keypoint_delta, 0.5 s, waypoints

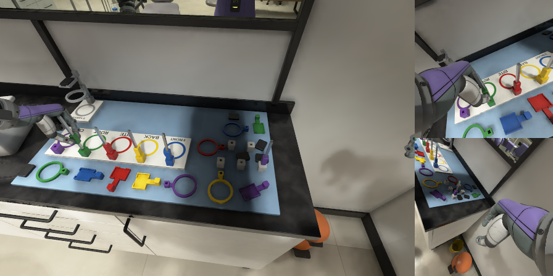R 403 292 198, 0 100 0, -45 0 89, 17, tips 15 24 124, 15 69 125, 7 43 74, -10 40 66. L -372 397 351, 25 97 -5, -12 -2 -99, 2, tips 15 -34 124, 16 -58 125, 7 -45 63, -10 -43 56. Base. Head 6 49. Camera 496, 0 75 66, 100 0 0

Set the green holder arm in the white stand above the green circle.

R500500500500500500501500500t500500500i500500500m500500500r500500500 L500512500501500504499500496t501489496i502511496m500500500r500501500 B500500500 E500499
